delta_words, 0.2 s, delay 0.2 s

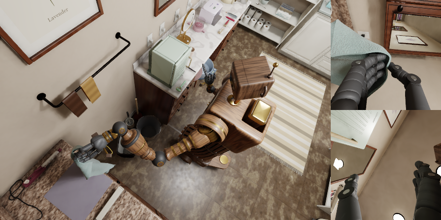R 450 1048 862, -41 -90 17, 29 -31 -91, 126, tips 0 -75 145, 23 74 147, 0 74 147, -23 74 147. L -333 848 130, -77 0 -64, 0 -100 0, 5, tips 0 12 145, 23 -9 146, 0 -11 147, -23 -9 147. Camera 2105, 9 90 42, 99 -10 0

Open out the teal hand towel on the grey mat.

R right 0t500500500i500500500m500500500r500500500 L left 10 down 2 near 22 tipaway 0 close 2t500499500i500501500m500502499r500501500
